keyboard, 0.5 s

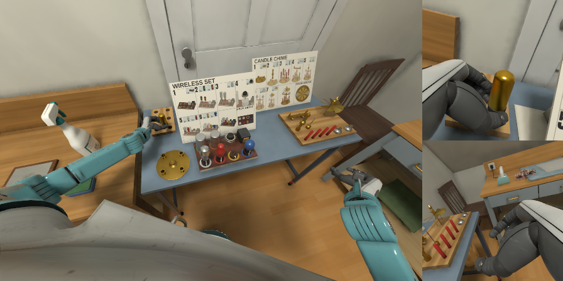R 442 448 212, 3 55 84, 100 0 -3, 25, tips 15 19 124, 15 75 126, 6 44 74. L -240 536 512, 61 57 55, 64 6 -77, 25, tips 15 -27 124, 21 -67 125, 4 -67 125. Base. Camera 626, 0 80 60, 100 0 0

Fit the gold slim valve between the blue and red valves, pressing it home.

L> a14 r17 s109 q19 x15
